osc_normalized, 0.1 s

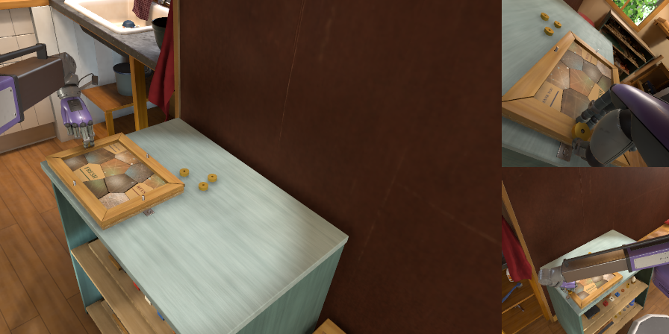R 375 565 48, 1 0 -100, 6 -100 0, 19, tips 14 28 122, 24 62 123, 5 63 123, -8 29 64, -17 31 56. Base. Camera 252 -518 719, 46 67 -58, 86 -50 10

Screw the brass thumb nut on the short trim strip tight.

[0.000, 0.000, 0.000, -0.001, 0.002, -0.170, 0.91, -0.001, -0.013, 0.006, 0.000, 0.006, 0.006, 0.000, 0.000, 0.000, 0.000, 0.000, 0.000, 0.000, 0.000, 0.000, 0.000, 0.000, 0.000]
